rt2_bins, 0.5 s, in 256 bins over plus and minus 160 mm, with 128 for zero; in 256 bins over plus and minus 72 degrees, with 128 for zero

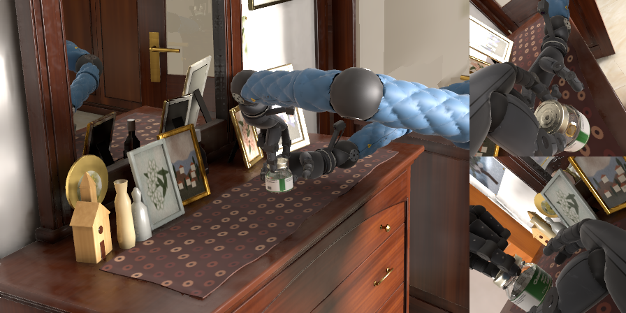R 539 236 110, -28 96 -3, 96 28 0, 76, tips 17 1 124, 28 94 125, 6 93 125, -13 40 67. L 534 292 154, 0 0 -100, -19 98 0, 23, tips 19 -24 123, 27 -82 123, 6 -45 63, -14 -43 57. Camera -296 1724 688, 52 -80 -30, -84 -53 -5

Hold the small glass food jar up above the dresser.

0 118 166 126 128 128 128 53 128 119 127 128 131 127 128 132 128 128 128 128 128 128 128 128 128 128 235 128 128 128 128 128 128 128 128 128 128 128 128
